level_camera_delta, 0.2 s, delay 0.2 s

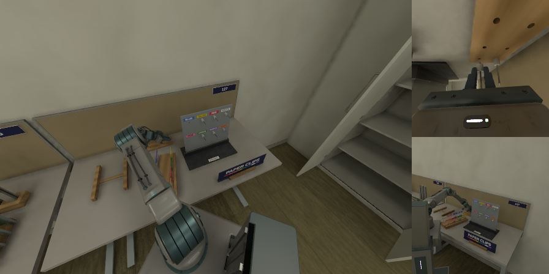R -291 735 772, 58 66 47, -63 0 78, 15. Base. Head -69 43. Camera 787, 0 68 73, 100 0 0

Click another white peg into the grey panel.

R500494499500500499490 B500500500 E501500
